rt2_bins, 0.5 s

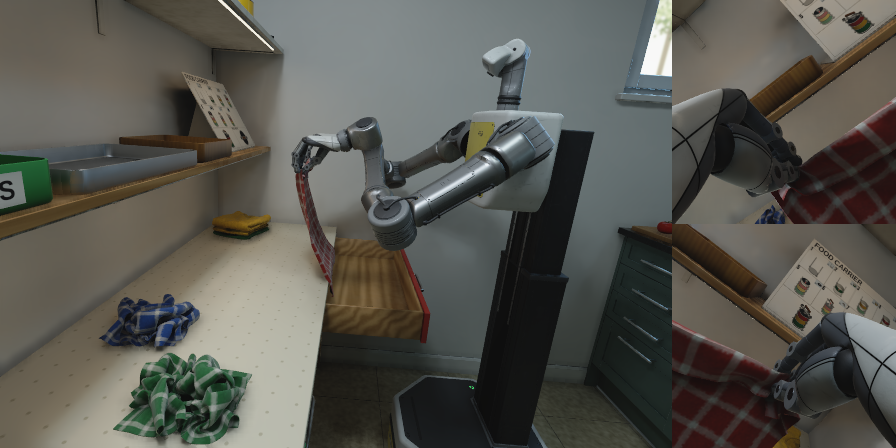R 667 -225 1167, 50 2 -86, 86 4 50, 0, tips 19 51 132, 26 62 137, 5 57 136, -11 51 131. L 667 41 1168, 50 -2 -87, -87 3 -50, 0, tips 17 -44 134, 26 -53 135, 9 -58 136, -11 -51 132. Base. Camera 518 1193 1313, 2 -96 -26, -100 -4 7

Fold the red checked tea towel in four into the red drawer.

0 154 128 102 128 118 128 255 128 128 128 128 128 128 128 128 128 128 128 128 154 128 102 128 118 128 255 128 128 128 128 128 128 128 128 128 128 128 128 128 128 128
